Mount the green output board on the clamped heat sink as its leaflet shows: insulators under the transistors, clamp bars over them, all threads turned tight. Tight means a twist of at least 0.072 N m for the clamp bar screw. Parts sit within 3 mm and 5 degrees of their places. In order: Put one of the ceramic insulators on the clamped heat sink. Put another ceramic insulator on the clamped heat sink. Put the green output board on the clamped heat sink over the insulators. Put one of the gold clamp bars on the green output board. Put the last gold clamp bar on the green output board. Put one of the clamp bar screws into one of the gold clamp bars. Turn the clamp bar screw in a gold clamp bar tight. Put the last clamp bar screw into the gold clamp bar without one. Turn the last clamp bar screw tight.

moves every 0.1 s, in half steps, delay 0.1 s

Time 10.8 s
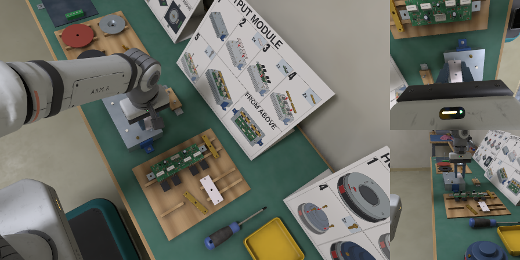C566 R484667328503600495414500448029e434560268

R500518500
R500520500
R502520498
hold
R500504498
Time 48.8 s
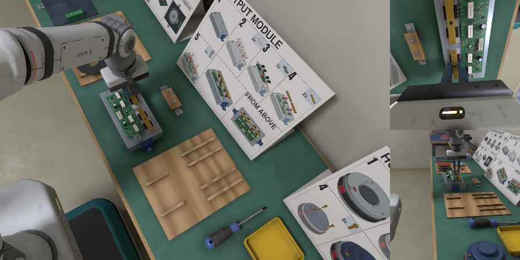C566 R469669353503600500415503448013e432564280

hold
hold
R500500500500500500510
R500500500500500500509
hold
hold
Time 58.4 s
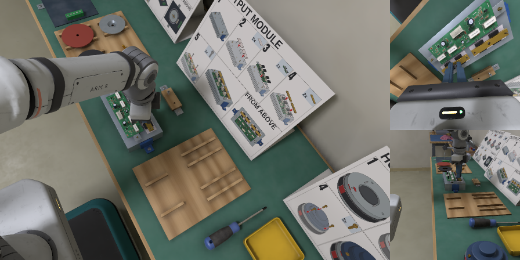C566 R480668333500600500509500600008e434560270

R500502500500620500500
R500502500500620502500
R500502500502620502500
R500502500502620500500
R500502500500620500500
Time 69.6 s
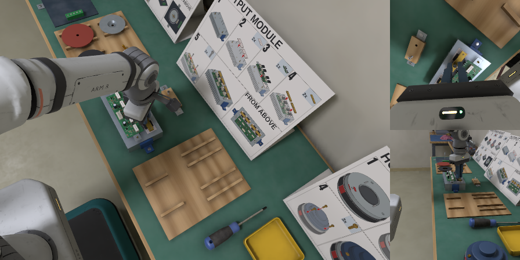C566 R481669333500600500477500403013e434560270

R500500498500382500500
R500500500498380500500
R500500500500406500487
R500500500500450500500
hold
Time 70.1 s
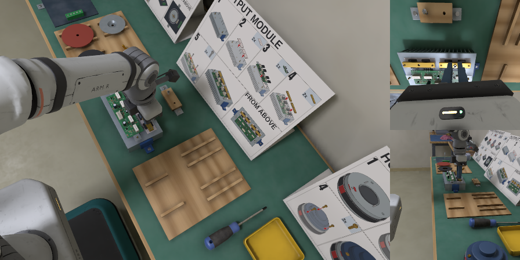C566 R481669333500600500564500423009e434560270

hold
R500500500500526500500
R500500500500570500500
R500500500500604500500
R500500500502616500500
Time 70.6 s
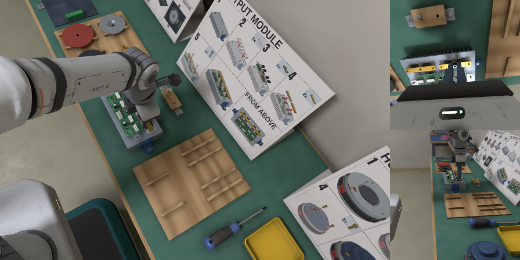C566 R481669333500600500540500408008e434560270

R500500500502618500500
R500500500500620500500
R500500500500620502500
R500500500500618502500
R500498500500618500500
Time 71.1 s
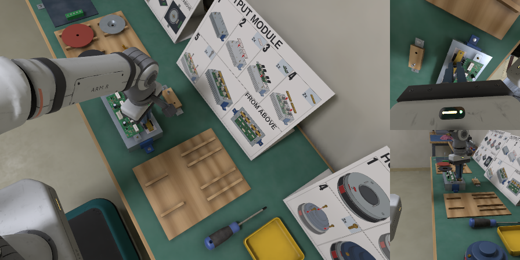C566 R481669333500600500441500419008e434560270

R500498500500618500500
R500498500502618500500
R500498500502620500500
R500498500502620500500
R500498500500618502500
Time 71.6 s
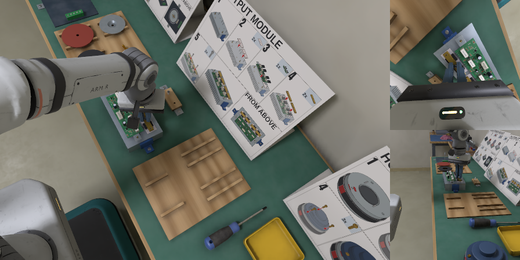C566 R481669333500600500401500511008e434560270

R500498500502618502500
R500498500502620500500
R500498500502620500500
R500498500502618502500
R500498500502618502500
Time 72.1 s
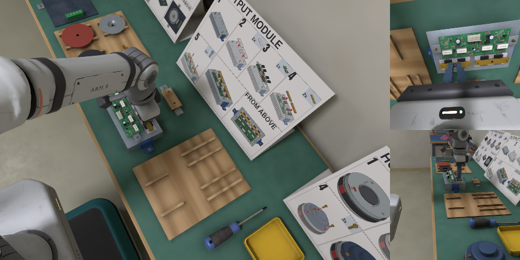C566 R481669333500600500459500591008e434560270

R500498500500618500500
R500500500500620500500
R500500500502620500500
R500500500502620500500
R500498500502618500500
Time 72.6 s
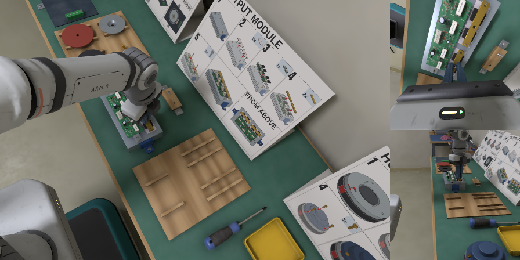C566 R481669333500600500558500582008e434560270

R500500500502618500500
R500500500502618500500
R500500500500620500500
R500500500500620502500
R500500500502594500500
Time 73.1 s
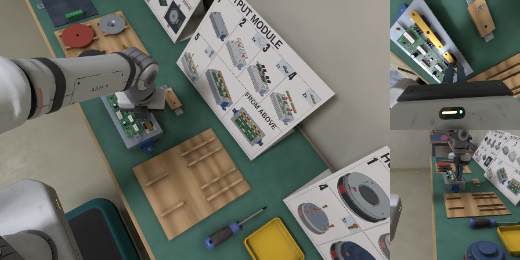C566 R481669333500600500600500491008e434560270

R500500500502550500500
hold
R500500500500502500500
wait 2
R500500500500500500510
R500500500500500500505
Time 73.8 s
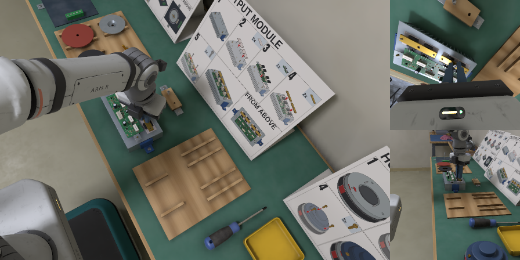C566 R481669333500600500592500460008e434560270

hold
hold
R500498500500474500500
R500498500500430500500
R500498500500396500500
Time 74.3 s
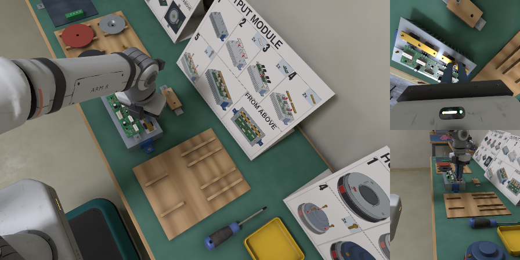C566 R481669333500600500596500471013e434560270

R500498500500384500500
R500498500498382498500
R500500500498382498500
R498500500500382500500
R500500500500382500500
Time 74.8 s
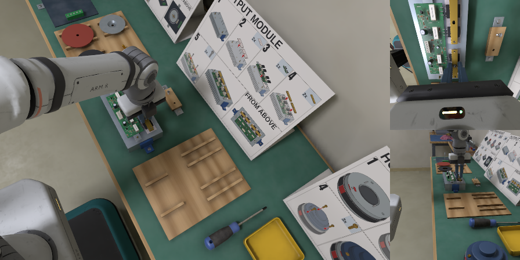C566 R481669333500600500575500566013e434560270

R500498498500380500500
R500500500500380500500
R500500500500382500500
R500500500498382498500
R500500500498382498500
